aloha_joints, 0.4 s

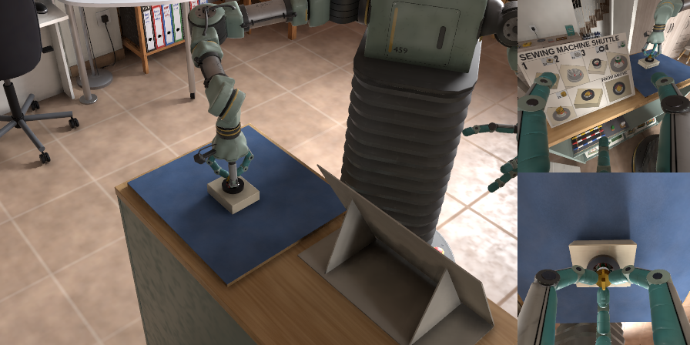R joints 80 63 -93 99 -123 96 -19, 461 -386 77, -3 2 -100, -89 -45 2, 18, tips 0 -17 132, 15 8 133, -15 8 133. L joints 13 35 16 135 -125 97 -108, 431 205 260, 55 -75 -37, -63 -66 41, 142, tips 0 82 147, 71 -41 147, -71 -41 147. Torso joints 400. Base. Camera 1571 47 1114, -72 -24 -65, -31 95 0
[0.234, 0.616, 0.283, 2.358, -2.187, 1.693, -1.890, 1.00, 0.000, 0.082, 0.147, 0.071, -0.041, 0.147, -0.071, -0.041, 0.147, 1.405, 1.100, -1.628, 1.729, -2.153, 1.674, -0.335, 0.13, 0.000, -0.017, 0.132, 0.015, 0.008, 0.133, -0.015, 0.008, 0.133, 0.400, 0.000, 0.000, 0.000]

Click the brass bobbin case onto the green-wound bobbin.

[0.234, 0.616, 0.283, 2.358, -2.187, 1.693, -1.890, 1.00, 0.000, 0.082, 0.147, 0.071, -0.041, 0.147, -0.071, -0.041, 0.147, 1.399, 1.049, -1.638, 1.576, -2.051, 1.725, -0.465, 0.03, 0.000, -0.016, 0.131, 0.011, 0.006, 0.131, -0.011, 0.006, 0.131, 0.400, 0.000, 0.000, 0.000]
